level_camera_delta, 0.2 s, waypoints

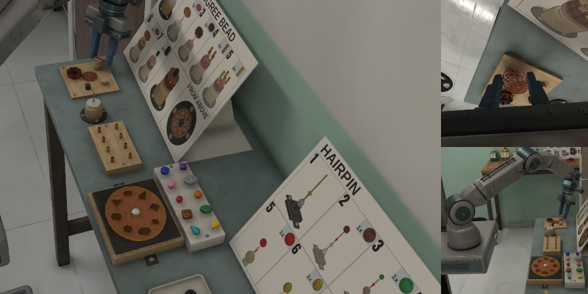R -164 945 1232, -16 95 -26, 86 0 -52, 37. Base. Camera 984, 10 70 71, 99 -15 0

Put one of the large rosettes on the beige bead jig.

R501473479509499495496 B500500500
